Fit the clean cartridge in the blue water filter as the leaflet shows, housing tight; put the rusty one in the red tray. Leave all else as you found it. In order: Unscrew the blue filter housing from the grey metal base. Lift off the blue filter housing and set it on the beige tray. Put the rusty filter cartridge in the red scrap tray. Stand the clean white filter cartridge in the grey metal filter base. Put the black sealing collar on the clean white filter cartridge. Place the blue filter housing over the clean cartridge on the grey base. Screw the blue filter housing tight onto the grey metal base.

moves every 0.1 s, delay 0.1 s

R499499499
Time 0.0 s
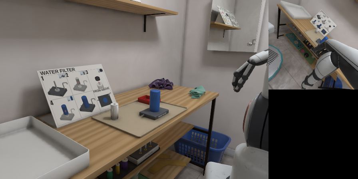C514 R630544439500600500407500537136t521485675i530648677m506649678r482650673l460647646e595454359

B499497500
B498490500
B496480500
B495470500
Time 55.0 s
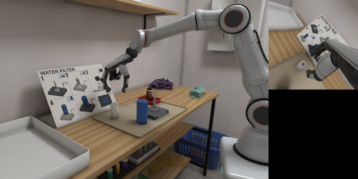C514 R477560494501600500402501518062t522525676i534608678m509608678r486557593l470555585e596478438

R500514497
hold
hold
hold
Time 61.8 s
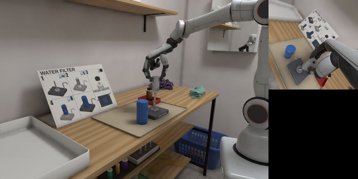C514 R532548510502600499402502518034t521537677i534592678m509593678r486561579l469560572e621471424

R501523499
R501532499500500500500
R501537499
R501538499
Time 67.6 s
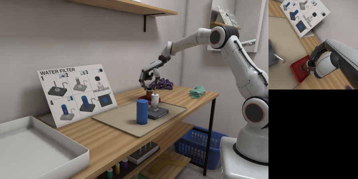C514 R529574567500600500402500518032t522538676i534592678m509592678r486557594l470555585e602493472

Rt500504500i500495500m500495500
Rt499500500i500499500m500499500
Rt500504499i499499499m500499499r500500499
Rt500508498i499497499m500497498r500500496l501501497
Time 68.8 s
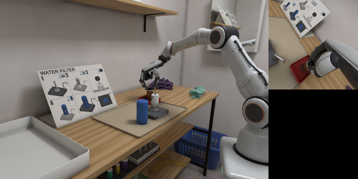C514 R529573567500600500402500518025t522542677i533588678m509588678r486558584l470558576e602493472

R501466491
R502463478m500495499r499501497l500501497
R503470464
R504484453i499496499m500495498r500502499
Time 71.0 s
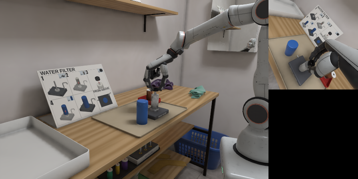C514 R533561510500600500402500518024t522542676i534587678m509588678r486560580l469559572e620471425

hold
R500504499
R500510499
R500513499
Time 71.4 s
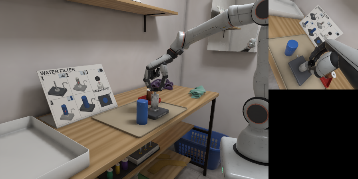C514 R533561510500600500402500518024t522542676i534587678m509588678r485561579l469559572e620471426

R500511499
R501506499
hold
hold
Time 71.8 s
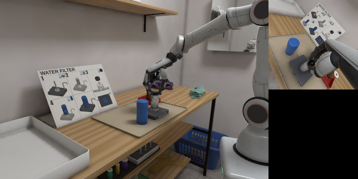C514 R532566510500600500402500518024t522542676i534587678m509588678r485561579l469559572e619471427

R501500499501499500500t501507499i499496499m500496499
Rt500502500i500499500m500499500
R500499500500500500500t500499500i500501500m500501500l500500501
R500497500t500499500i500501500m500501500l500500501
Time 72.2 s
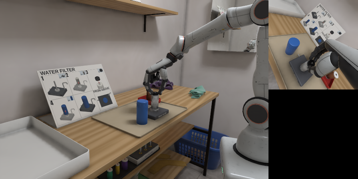C514 R532566510500600501402500517025t522542677i534588678m509589678r485561579l469559572e619471426

R501487500500501500500t500498500i500502500m500502500l501500500
R499476497t500498500i500503500m500503500l501500500
R491475486t500495500i500507500m500507500r500499502l501499501
R482482473t500490500i500512500m500511500l500500504
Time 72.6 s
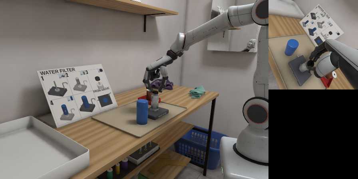C514 R532561510500600500402500518030t522539677i534590678m509591678r485561579l469559572e620471425

R477492464t500486500i500516500m500514500r500497508l500499505
R474497461t500483500i499517500m500516500r500498506l502496506
R474499461t500482500i499517500m500517500l502497507
R475500462t500489500r501498505
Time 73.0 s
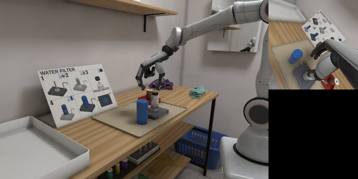C514 R523556496501600501402500518063t522524677i534608678m509608678r485558586l469557578e623471420

R480500468t500496500l500501504
R486499477r500500503l500500503
R493499488r500501502
R498500496r500501502
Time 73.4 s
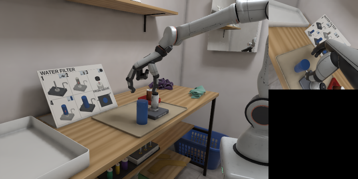C514 R513556482501600501402501518084t521514677i533619678m509619678r486556591l469556584e625471417

hold
hold
hold
hold
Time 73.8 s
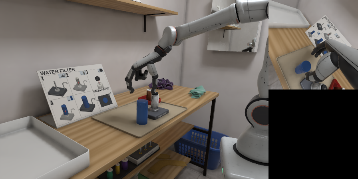C514 R513556481500600500402500518084t521514677i533619678m509619678r486557593l469556585e625471417

R501511500t500504500i500496500m500496500
R501523500
R501531500t500501500i500500499m500499500
R502531500t500505499i500498499m500497499r500500499l501500498
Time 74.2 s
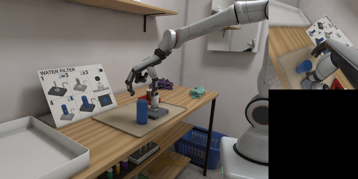C514 R513561481500600500402500518078t522517677i533616678m509616678r486557593l469556585e624471418

R502529500t500501500i500499500m500499500r500500501l501500500
R501523500t500504499i500497500m500497499r500500499l500500499
R501513500t500498500i501500500m500501500r500500501l500500501
Rm500501500
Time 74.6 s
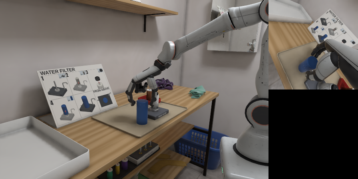C514 R513574481500600500402500518074t522519676i533615678m509614678r486557593l470556584e621471421

Ri500501500
hold
Rt500503500i500497500m500497500
Rt500505500i500495500m500495500
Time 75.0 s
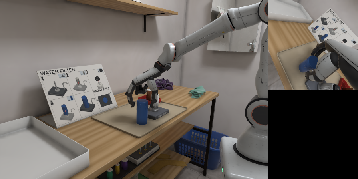C514 R513575481500600500402500518076t522518676i534615678m509615678r486557594l470556585e621471421

Rt500505500i500495500m500495500
Rt500504500i500495500m500495500
Rt500504500i500495500m500495500
Rt500504500i500496500m500495500
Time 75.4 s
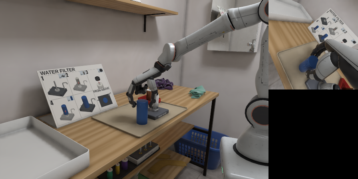C514 R513575481500600500402500518063t522524676i534608678m509608678r486557594l470556585e621471421

Rt500504500i500496500m500495500
Rt500504500i500496500m500495500
Rt499504500i500496500m500495500
Rt499504500i500496500m500495500
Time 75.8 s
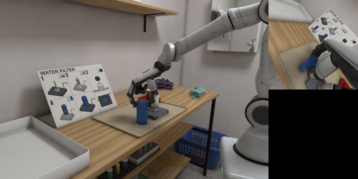C514 R513575481500600500402500518053t522528677i534603678m509602678r486557594l470556585e621471421

Rt500504500i500499500m500498500l500500499
Rt501515497i499495499m500494498r499501497l500500497
Rt502525494i499490498m500490496r500500496l501500496
Rt502527493i498488497m500488495r500500496l501501496
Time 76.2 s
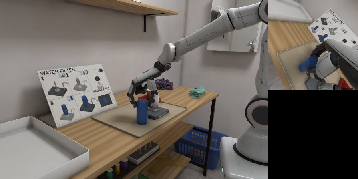C514 R513575481500600500402500518050t522530676i534602678m509601678r486557592l469556583e621471421

Rt502527494i498485497m499485495r500500496l501501496
Rr500500496l501501496
Rr500501496l501501497
Rm500486496r500501496l500501497
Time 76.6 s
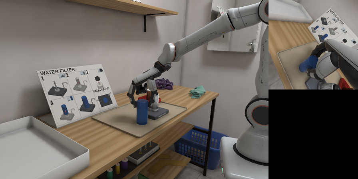C514 R513575481500600500402500518049t521531676i533601678m508600677r486557586l470557578e621471421

R501497500
R501485500r499501496l500501497
R500471500
R500459500
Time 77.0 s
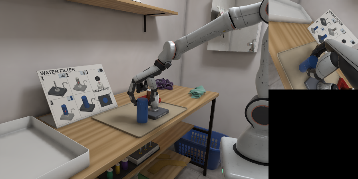C514 R513571481500600500402500518049t521531676i533601678m508600678r486558582l470558574e622471420

R500452500r500502498l500501498
R501449501
R503450504
R510456515
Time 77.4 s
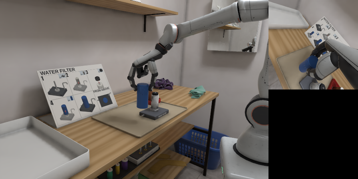C514 R513551482500600501402500518049t521531676i533601678m508600678r486560580l469559572e626471417

R517464526
R522479535499500500500
R525492540
R527498542
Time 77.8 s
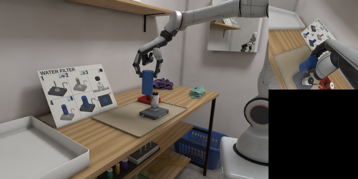C514 R521538493499600500402499518049t521531676i534601678m508600678r486560580l469559572e626471416

R527500541
R522502533
R515504522
R508503510
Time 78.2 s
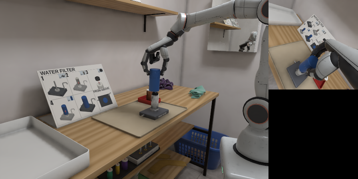C514 R531539509499600500402499518049t521531676i534601678m508600678r486560580l469559572e622471422

R503501503
hold
hold
R499507501499500499500
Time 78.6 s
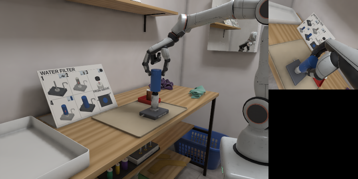C514 R533539510499600500402499518049t521531676i534601678m508600678r486560580l469559572e622471423

R498516502498500498500
R499524502
R500528500
R501533499
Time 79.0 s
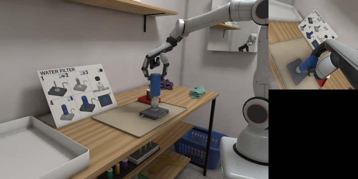C514 R532547511502600498402502518049t521531676i534601678m508600678r486560580l469559572e620471425

R501536499
R501534499
R501528499
R500520499
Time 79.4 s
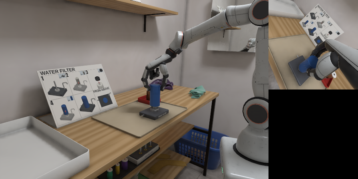C514 R532562511502600498402502518049t521531676i534601678m508600678r486560580l469559572e619472428

R500513499
R501506499500505500500
R501501500500510500500
R501502500501517500500
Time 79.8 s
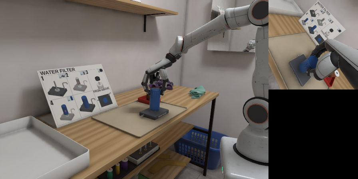C514 R532567511501600498403502523049t522530677i534600678m508599677r486560580l469559572e618472428

R501502500501523500500
R502502500501525500500
R501502500501523499500
R501502500501521499500
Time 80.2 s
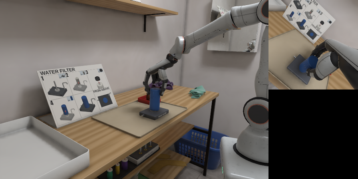C514 R532567511500600497416501554049t522530677i534600678m508599677r486560580l469559572e622471422

R502502500500521500500
R501502500500521500500
R501502500501520499500
R501502500501520499500
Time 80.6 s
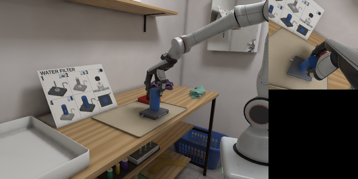C514 R533567511499600497436501577049t522530677i534600678m508599677r486560580l469559572e624471418

R501502500501521499500
R501501500500522499500
R501501500500521499500
R501502500500525499500
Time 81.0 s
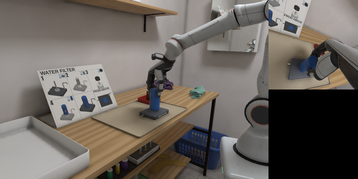C514 R533567511498600497464502593049t522530677i534600678m508599677r486560580l469559572e624471418

R502501500501532499500
R502501499501537499500
R501501499500542499500t502529493i498487497m500489497r499501499
R501501500500547499500
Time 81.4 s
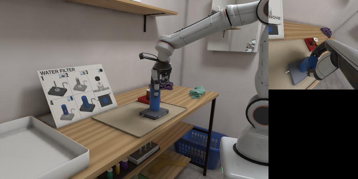C514 R533567510496600499512501599049t522530677i534601678m508599677r486560580l469559572e619471422

R501501499500549498500
R501501499499551498500
R501501499499552499500
R501501499499552499500
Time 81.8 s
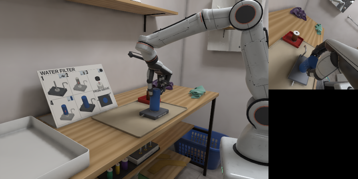C514 R533567510496600501577502564049t522530677i534600678m508599678r485561579l469560572e601475432

R500501499499552499500
R500501499499552499500
R500501499499545500500
R500501499499534500500
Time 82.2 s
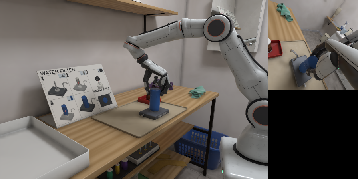C514 R533567510499600503600502492049t522530676i534601678m508599678r485561579l469560572e585486445

R501501499499521500500
R501501499
hold
hold
